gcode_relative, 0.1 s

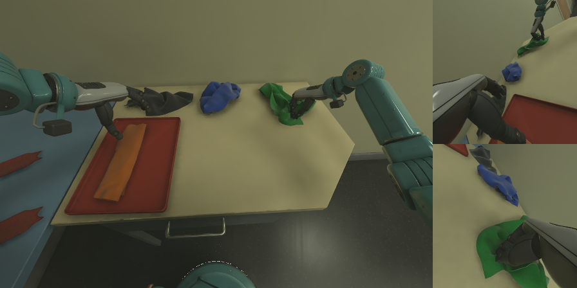R 670 -304 818, 0 0 -100, 77 64 0, 0, tips 14 39 126, 21 49 125, 5 49 125. L 502 217 943, 15 -9 -98, -85 50 -17, 84, tips 15 3 124, 21 -96 125, 4 -97 125. Base. Head 0 52. Camera 201 0 1226, 62 0 -78, 0 -100 0

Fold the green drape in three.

T1 G91 G1 X-1.4 Y0.8 Z6.7
T2 G91 G1 X0.0 Y0.0 Z0.0 A0.0 B0.0 C0.0 S84.3
